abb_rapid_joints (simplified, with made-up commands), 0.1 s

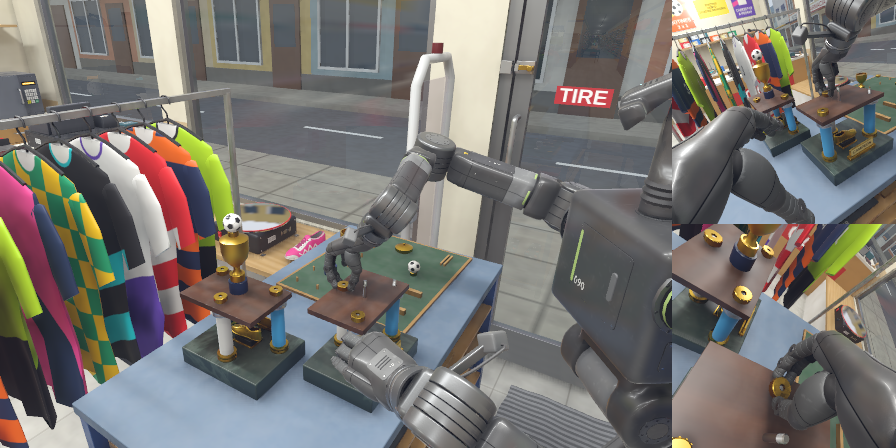R joints 107 26 -102 97 70 -98 110, 521 -139 1101, 0 0 -100, 73 -68 0, 17, tips 11 30 124, 24 62 125, 6 63 125, -10 43 56, -22 42 51. L joints 53 51 -31 97 109 -67 -12, 475 174 1138, -10 -56 -82, -64 67 -38, 96, tips 15 12 123, 21 -106 124, 4 -106 125, -13 -107 122, -28 -104 102. Torso joints 355. Base. Camera 563 691 1606, -3 -91 -40, -100 3 0
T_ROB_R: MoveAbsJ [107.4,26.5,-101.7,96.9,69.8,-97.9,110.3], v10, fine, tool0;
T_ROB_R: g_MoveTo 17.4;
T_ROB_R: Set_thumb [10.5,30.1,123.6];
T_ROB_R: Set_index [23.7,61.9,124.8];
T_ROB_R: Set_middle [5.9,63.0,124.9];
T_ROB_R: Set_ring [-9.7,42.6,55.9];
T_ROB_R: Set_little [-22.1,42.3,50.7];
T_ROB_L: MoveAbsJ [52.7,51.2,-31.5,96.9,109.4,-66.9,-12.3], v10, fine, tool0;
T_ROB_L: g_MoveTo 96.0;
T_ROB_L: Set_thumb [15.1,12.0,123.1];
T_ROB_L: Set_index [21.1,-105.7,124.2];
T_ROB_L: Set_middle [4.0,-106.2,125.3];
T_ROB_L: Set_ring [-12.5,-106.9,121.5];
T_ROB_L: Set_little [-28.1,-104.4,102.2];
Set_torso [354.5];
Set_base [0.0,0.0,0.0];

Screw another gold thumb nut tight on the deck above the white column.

T_ROB_R: MoveAbsJ [107.6,22.9,-102.6,92.0,73.5,-102.6,118.4], v200, fine, tool0;
T_ROB_R: g_MoveTo 2.6;
T_ROB_R: Set_thumb [22.0,52.9,115.7];
T_ROB_R: Set_index [22.0,54.1,122.0];
T_ROB_R: Set_middle [5.5,54.5,121.0];
T_ROB_R: Set_ring [-9.8,42.4,56.2];
T_ROB_R: Set_little [-21.5,41.4,51.4];
T_ROB_L: MoveAbsJ [52.6,51.2,-31.5,96.8,109.4,-66.9,-12.4], v10, fine, tool0;
Set_base [0.1,0.0,0.0];
